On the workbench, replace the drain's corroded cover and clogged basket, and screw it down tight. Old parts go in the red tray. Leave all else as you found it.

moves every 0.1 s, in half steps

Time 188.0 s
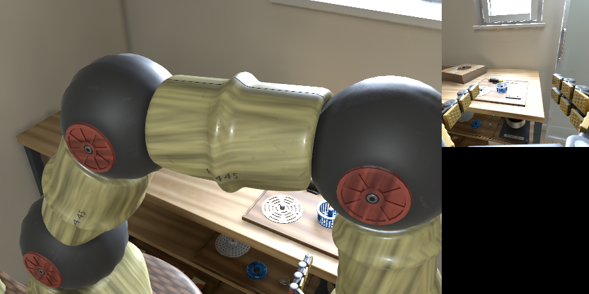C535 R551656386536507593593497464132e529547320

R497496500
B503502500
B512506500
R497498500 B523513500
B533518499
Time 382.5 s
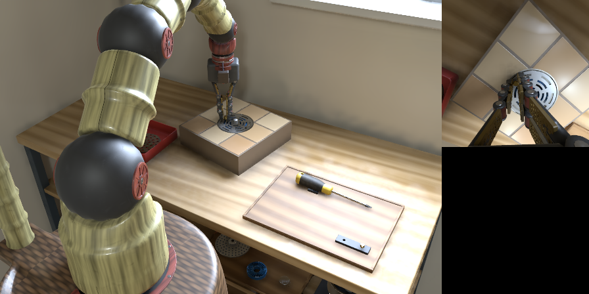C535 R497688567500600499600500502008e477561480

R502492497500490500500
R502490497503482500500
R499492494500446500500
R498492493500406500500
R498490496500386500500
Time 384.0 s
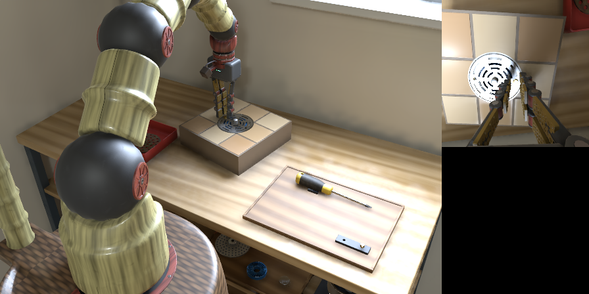C535 R497686567500600500415500552017e477560479

R502496497500380500500
R501496498501380498500
R500496497501380498500
R500496497500380497500
R500496497498382499500
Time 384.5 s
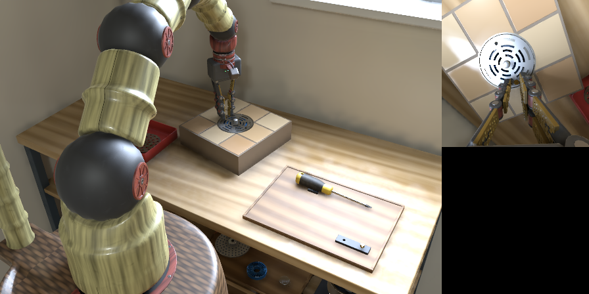C535 R497686567501600500413500451017e477560479

R498498499500382500500
R500500497500380500500
R500502497500380500500
R500500497500380500500
R498500496500382500500
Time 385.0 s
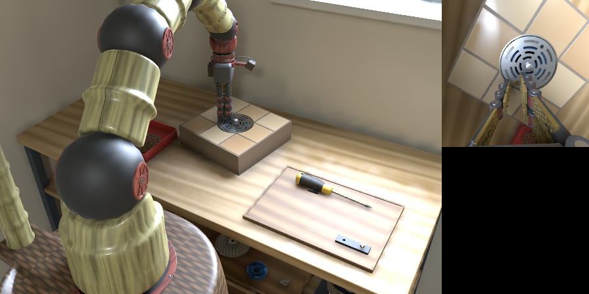C535 R497687567500600499489499401017e477561480

R498500496501390498500
R498500496501428498500
R500498497500470500500
hold
R502496497
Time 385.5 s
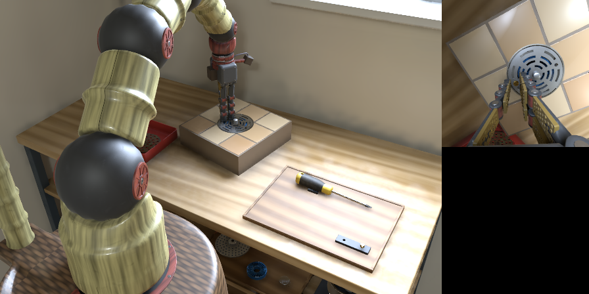C535 R497687567500600499541499409017e477562480

hold
hold
R500496497502504501491
R500496497502508501500
R501496496500510500500
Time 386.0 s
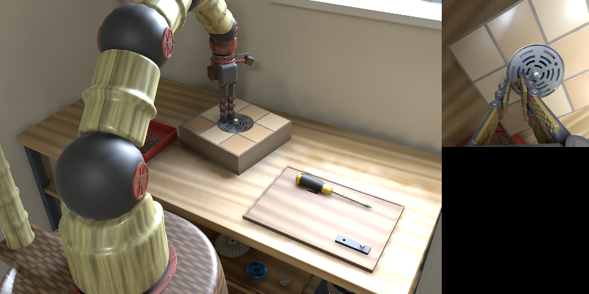C535 R497687568500600500538500408017e477561480

R501496496500516500500
R500496497500552500500
R502496497500592500500
R501496498500614500500
R504494498502618501497
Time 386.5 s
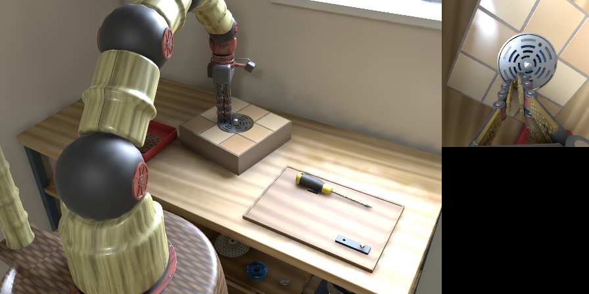C535 R497687567500600499483499401008e477562480

R502494497502620501500
R502494497500620500500
R502494497500620500500
R502494497500620500500
R502494497500620500500
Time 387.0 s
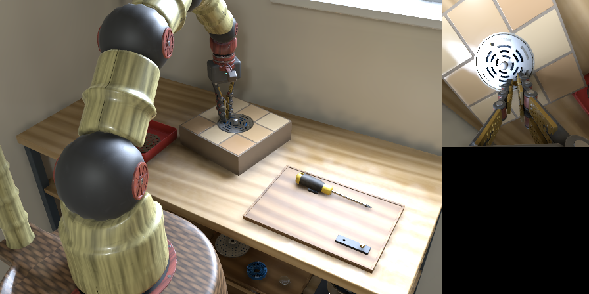C535 R497688567500600499403500476007e478561480

R502494497500618500500
R502494497501618498500
R502494497501620498500
R502494497502620501500
R501494496502618501500
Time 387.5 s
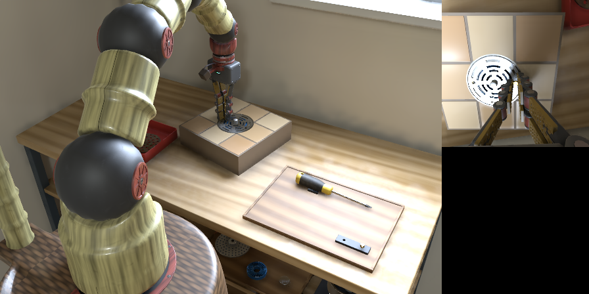C535 R497688567500600499424500565007e478561480

R501494496500618500500
R501494496500620500500
R501494496500620500500
R501494498501620498500
R501494498501618498500
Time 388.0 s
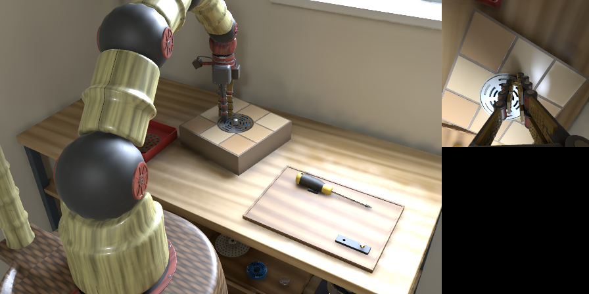C535 R497688567500600499529501596007e477561479

R501494498500618500500
R501494498502620501500
R501494498503620500500
R501494498501620498500
R501494498500612500500
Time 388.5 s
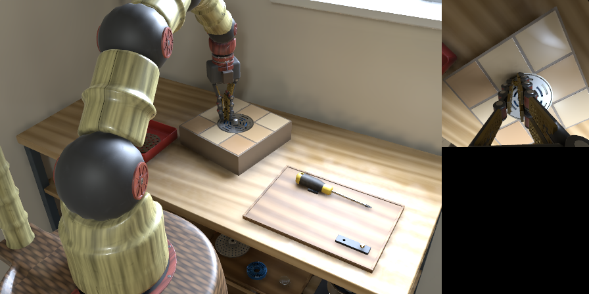C535 R497688567500600500595500533007e477561479

R501494498500572500500
R502494497500530500500
hold
hold
R502494497501494498509
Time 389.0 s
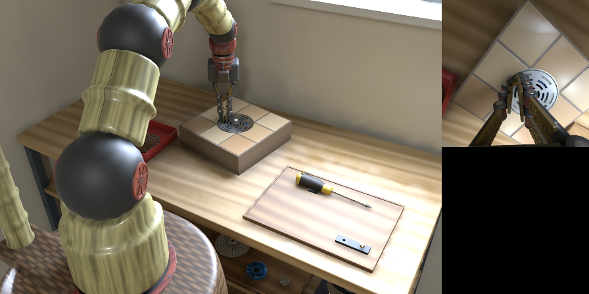C535 R497688567500600499600500500007e477562480

R502492497501490498500
R502492497500488500500
R502490497500482500500
R501490496500446500500
R498492496500408500500
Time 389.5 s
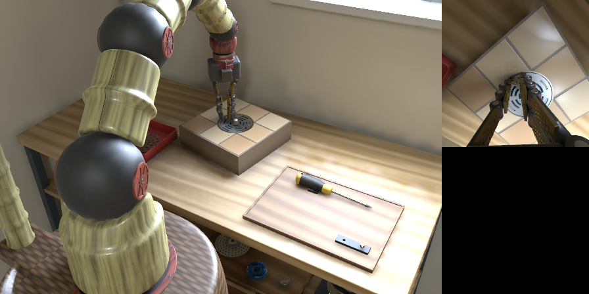C535 R497687567500600500598500520016e477561479

R498492496500386500500
R501490496500380500500
R502492494500380500500
R501494496500380500500
R501496496500382500500
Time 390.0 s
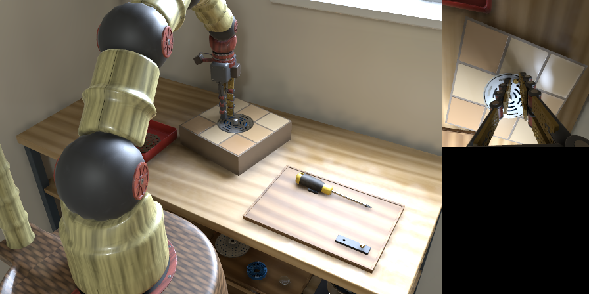C535 R497686567500600499533501594017e477560479

R501496498500382500500
R502496497500380500500
R502496497500380500500
R502494497500380500500
R501494498500382500500
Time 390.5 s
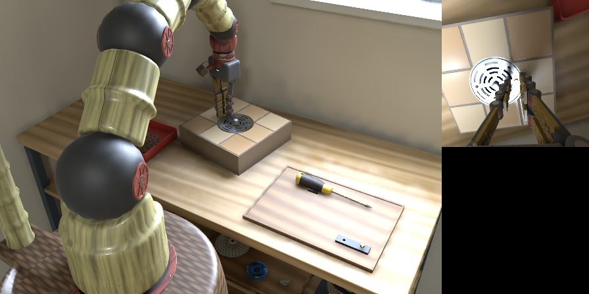C535 R497685567500600499427501568017e477560479

R501496498500382500500
R500496497500380500500
R500496497500380500500
R500494497500380500500
R501496498500380500500
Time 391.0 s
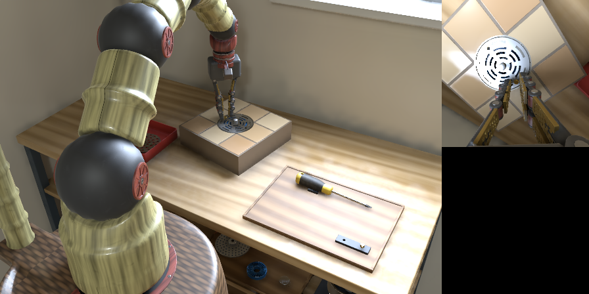C535 R497685567500600499402500481017e477560479

R501496498501382498500
R500498497501382498500
R497500498500380500500
R498502496500380500500
R500502497500382500500
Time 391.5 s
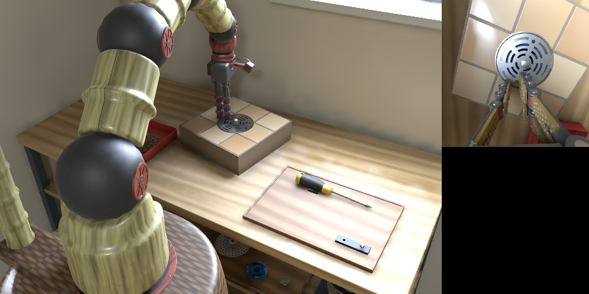C535 R497686567500600500478500402017e477561479

R500500497500382500500
R500500497500388500500
R500500497500426500500
hold
hold
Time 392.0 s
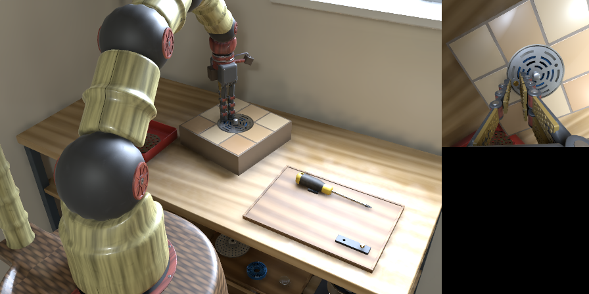C535 R497687568500600499541499409017e477562480

hold
R501496496502504501491
R501496496502508501500
R501496496500510500500
R500496497500516500500
R500496497500552500500
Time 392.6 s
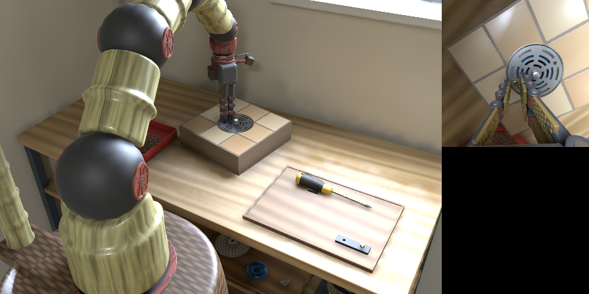C535 R497687567500600500534500406014e477562480

R500496497500592500500
R502496497500614500500
R502496497500620500500
R502496497500620500500
R502496497500620500500
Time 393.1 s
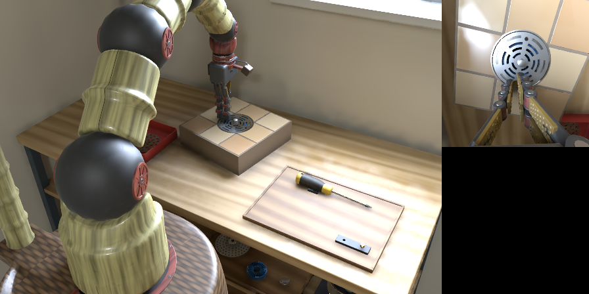C535 R497687567500600499453499411007e477562480

R502496497502620501500
R502496497503620500500
R502496497500618500500
R502496497500618500500
R501496496500620500500
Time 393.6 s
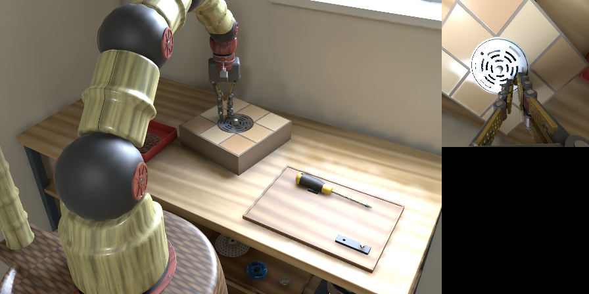C535 R497687567500600499400500507007e478562480

R501496496500620500500
R501496496502620501500
R501496496502620501500
R501496496500620500500
R500496497500618500500
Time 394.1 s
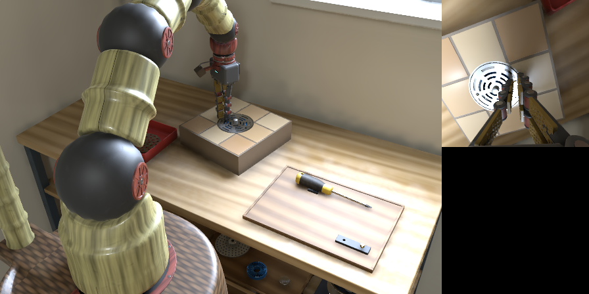C535 R497687567500600500457500590007e478561479

R500498497500618500500
R500498497501620498500
R501498498500620500500
R501496498500620500500
R501498498502620501500
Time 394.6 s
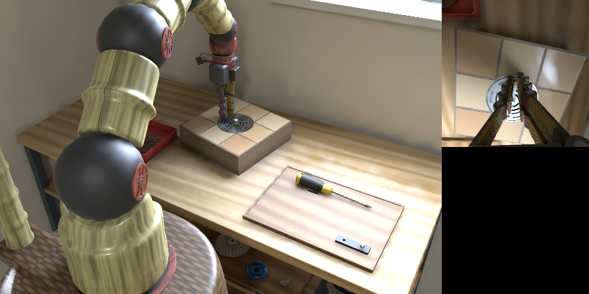C535 R497687567500600499557501582007e477562480

R501498498501618498500
R501498498501618498500
R501498498500612500500
R501498498502574501500
hold
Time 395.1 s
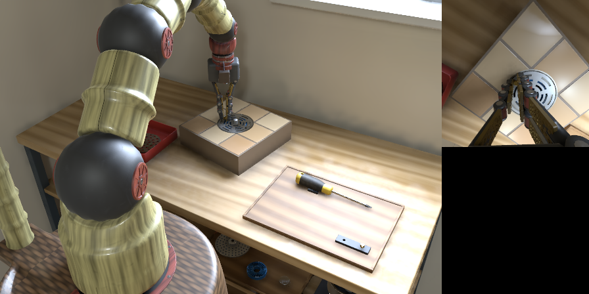C535 R497687567500600499600500503007e477562480

R502498497501504498500
hold
hold
R502496497500496500510
R502494497500492500500
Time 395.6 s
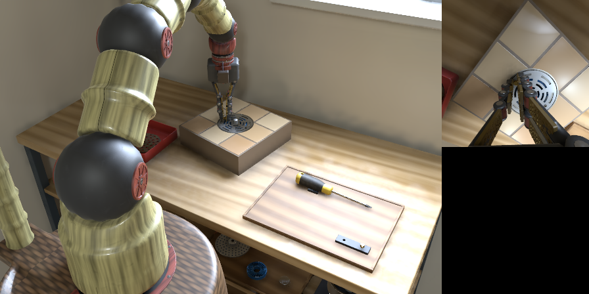C535 R497687567500600500600500501007e477562480

R502494497500488500500
R502492497501480498500
R502490497501444498500
R501490496500404500500
R499490494500380500500
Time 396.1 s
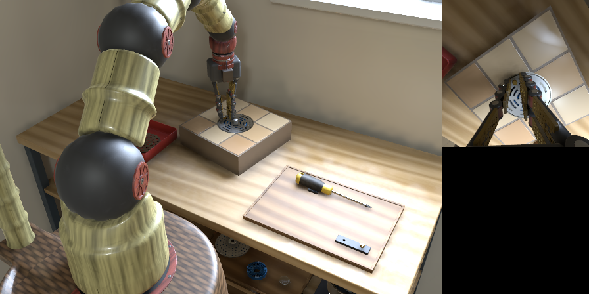C535 R497686567500600500592500538017e477561479

R499490494500376500500
R501492496500376500500
R501494496500378500500
R502496497500378500500
R502496497500376500500
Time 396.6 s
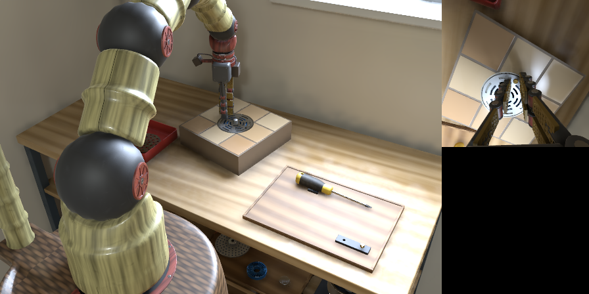C535 R497686567500600500509500600017e477560479

R502496497500376500500
R501494498500376500500
R500496497500376500500
R500496497501376498500
R500496497501378498500
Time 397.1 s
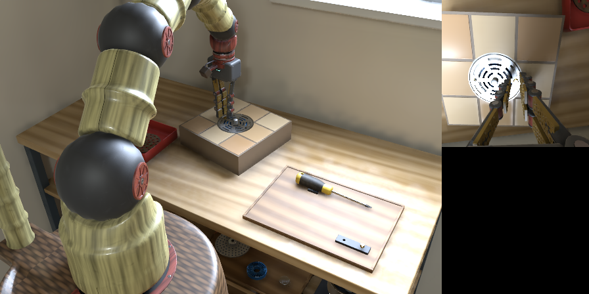C535 R497686567500600500415500553017e477560479

R501494498500378500500
R501496498500376500500
R501496498500376500500
R500496497500376500500
R500496497501376498500
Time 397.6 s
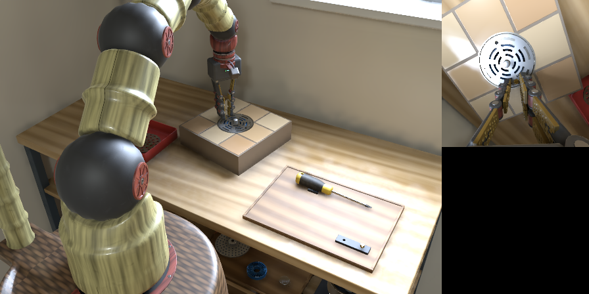C535 R497685567500600500413500450017e478560479

R500498497501376498500
R500500497501378498500
R500502497500378500500
R498502496500376500500
R498502496500376500500
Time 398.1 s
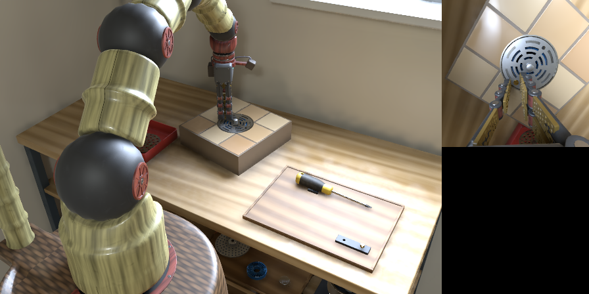C535 R497687567500600500504500400017e477561479

R500500497501384498500
R501498496501426498500
R501496496500470500500
hold
R500496497500500500500
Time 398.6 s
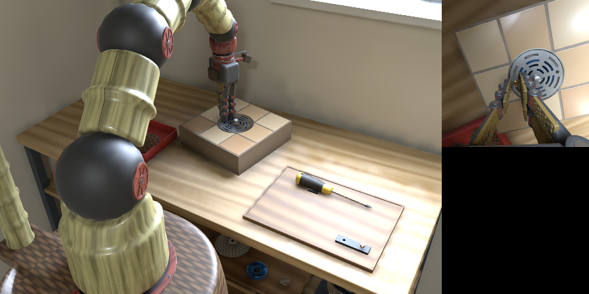C535 R497687567500600500556500417017e477561479

R500496497500502500491
R500496497500504500500
R501498496500508500500
R501498498501510498500
R500498497500518500500
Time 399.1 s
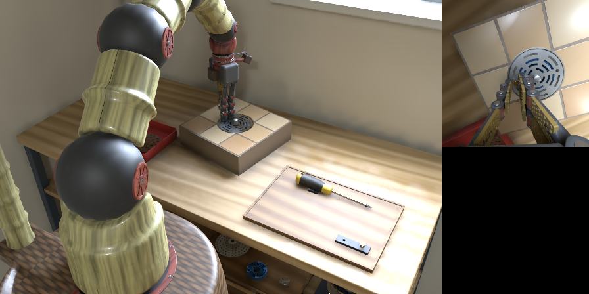C535 R497687567500600500552499415009e477562480

R500496497502554501500
R502496497502594501497
R502496497500618500500
R502496497500624500500
R502496497500624500500
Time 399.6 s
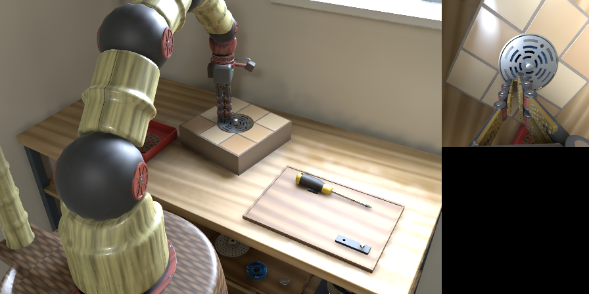C535 R497687567500600500477500403007e477562480

R502496497500624500500
R502496497500624500500
R502496497500624500500
R501496496502622501500
R501498496502622501500
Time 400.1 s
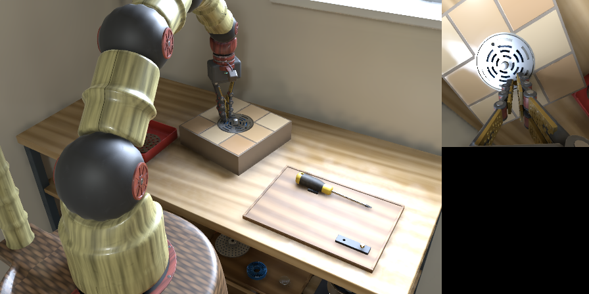C535 R497687567500600499403500475006e478562480

R501498496500624500500
R501498496500624500500
R501500496500624500508
R499500494500624500500
R499500494500620500500
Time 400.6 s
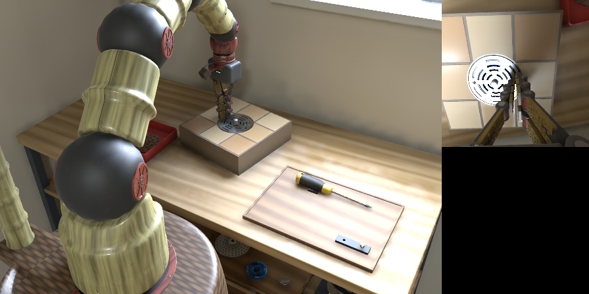C535 R497687567500600500426500567002e478561479

R499500494500578500500
R498500496500532500500
hold
hold
R501496496500500500500
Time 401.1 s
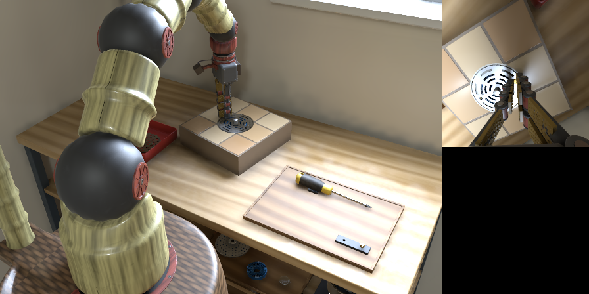C535 R497687567501600500464500593004e477561479

hold
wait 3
R500496497500500500512
hold
hold
hold
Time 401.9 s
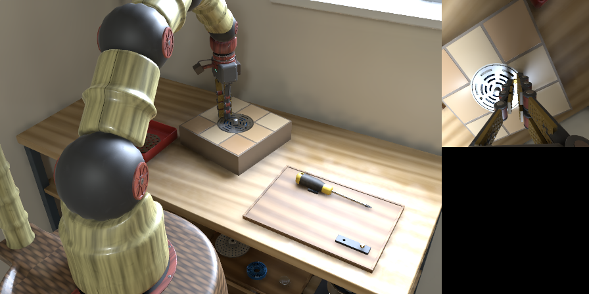C535 R497687567501600500464501593006e477561479

hold
R500496497
R500494497
R501480496
R501462496
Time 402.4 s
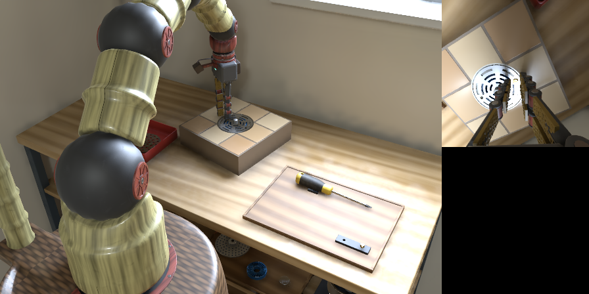C535 R497685567501600500464501593018e477561479

R510452483503498500500
R523456462506494499500
R544472430510488497500
R562484406514484495500
R572494389516480492500
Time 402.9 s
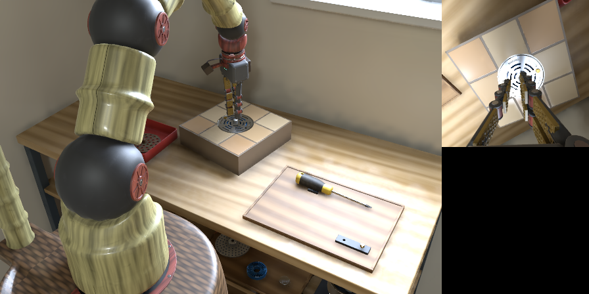C535 R505678555502600506457495590018e480545469

R574496386518478489500
R572498386518474486500
R572496389515472483500
R573496387507472483500
R574498386503470482500
